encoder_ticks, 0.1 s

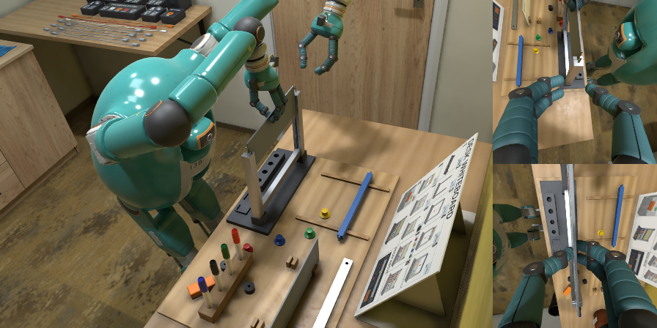R joints 135 45 -71 100 115 -94 87, 398 17 293, 10 6 -99, 99 1 11, 0, tips 0 -8 145, 12 7 146, -12 7 146. L joints 139 90 -101 94 -28 90 -150, 422 229 322, -20 -59 -78, -98 11 16, 32, tips 0 25 145, 12 -24 146, -12 -24 147. Torso joints 431. Base. Camera 901 -824 980, -45 61 -65, 86 48 -14
3581,2562,1242,3189,3356,974,3042,0,0,-8,145,12,7,146,-12,7,146,3629,3075,901,3114,1733,3072,345,32,0,25,145,12,-24,146,-12,-24,147,431,0,0,2048

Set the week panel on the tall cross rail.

3541,2561,1221,3239,3319,1020,3068,1,0,15,133,12,-13,135,-12,-14,135,3629,3075,902,3114,1733,3072,345,32,0,25,145,12,-24,146,-12,-24,146,431,0,0,2048
